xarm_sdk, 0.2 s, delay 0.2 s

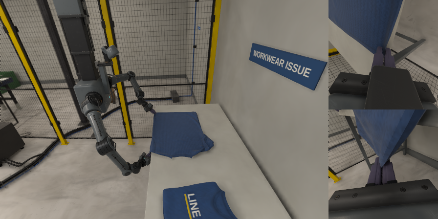R 433 -282 696, 57 80 -18, 81 -58 0, 7. L 488 223 810, 67 -7 -74, -74 7 -67, 6. Base. Camera 502 -1300 1713, 5 87 -49, 100 -9 -5
right.set_servo_cartesian([433.4, -282.1, 695.8, -179.1, -79.8, 53.6])
right.set_gripper_position(60)
left.set_servo_cartesian([488.1, 222.5, 809.8, -137.9, -0.1, -95.6])
left.set_gripper_position(59)
base.move(0.0, 0.0, 0.0)

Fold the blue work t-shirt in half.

right.set_servo_cartesian([440.9, -282.5, 697.9, -179.6, -79.9, 54.1])
right.set_gripper_position(4)
left.set_servo_cartesian([486.5, 222.8, 814.4, -134.8, 0.0, -95.5])
left.set_gripper_position(0)
base.move(0.3, 0.0, -0.1)
